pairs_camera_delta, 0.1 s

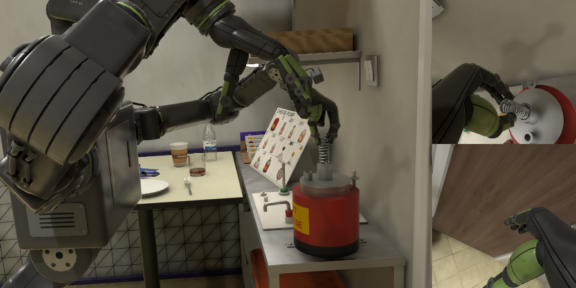R 67 -49 626, 6 98 19, 100 -5 -7, 96, tips 15 -12 123, 21 106 124, 4 106 125, -13 107 122, -28 104 102. L 273 -13 1095, 8 97 21, -89 17 -43, 18, tips 16 -30 124, 24 -63 125, 6 -64 125, -10 -42 56, -22 -42 51. Base. Camera 501, -6 -98 -19

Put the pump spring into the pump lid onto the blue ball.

R: position x=+0 y=+0 z=+0 rotation rx=+0.0 ry=+0.0 rz=-0.1 | L: position x=+3 y=+2 z=+2 rotation rx=-1.3 ry=-0.3 rz=+1.9 grip=-15 thumb thumb_x=+1 thumb_y=-18 thumb_z=-7 index index_x=-1 index_y=+10 index_z=-3 middle middle_x=+0 middle_y=+10 middle_z=-4 ring ring_x=+0 ring_y=+1 ring_z=+0 little little_x=+1 little_y=+1 little_z=+1 | base forward=+0 left=+0 turn_left=+0.0
